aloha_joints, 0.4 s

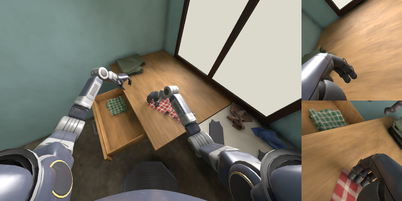R joints 5 35 -29 68 36 -66 -33, 567 -15 778, 2 1 -100, 60 80 2, 45, tips 15 17 124, 21 77 125, 4 77 125, -13 77 122, -27 79 109. L joints 32 55 -50 61 61 -61 -31, 664 183 872, 11 -8 -99, -78 61 -14, 41, tips 15 -19 124, 24 -75 125, 6 -76 125, -10 -40 66, -22 -39 60. Torso joints 553. Base. Head 0 52. Camera 110 1 1407, 61 0 -79, 0 -100 0
[0.555, 0.965, -0.869, 1.065, 1.066, -1.064, -0.535, 0.43, 0.015, -0.019, 0.124, 0.024, -0.075, 0.125, 0.006, -0.076, 0.125, -0.010, -0.040, 0.066, -0.022, -0.039, 0.060, 0.086, 0.606, -0.505, 1.194, 0.629, -1.158, -0.584, 0.47, 0.015, 0.017, 0.124, 0.021, 0.077, 0.125, 0.004, 0.077, 0.125, -0.013, 0.077, 0.122, -0.027, 0.079, 0.109, 0.553, 0.000, 0.000, 0.000, 0.001, 0.906]

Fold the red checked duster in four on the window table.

[0.553, 0.967, -0.868, 1.060, 1.067, -1.063, -0.537, 0.43, 0.015, -0.019, 0.124, 0.024, -0.075, 0.125, 0.006, -0.076, 0.125, -0.010, -0.041, 0.066, -0.021, -0.039, 0.060, 0.084, 0.603, -0.505, 1.177, 0.631, -1.142, -0.594, 0.47, 0.015, 0.017, 0.124, 0.021, 0.077, 0.125, 0.004, 0.077, 0.126, -0.012, 0.076, 0.122, -0.027, 0.079, 0.109, 0.553, 0.000, 0.000, 0.000, 0.002, 0.906]
